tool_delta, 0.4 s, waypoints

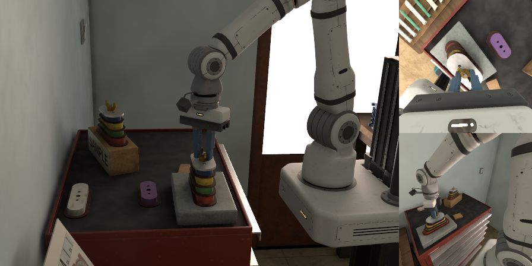R 23 474 1159, 0 100 0, -87 0 49, 21. Base. Camera 1568, 1 34 94, 100 -3 0

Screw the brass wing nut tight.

R500500500500500512490 B500500500
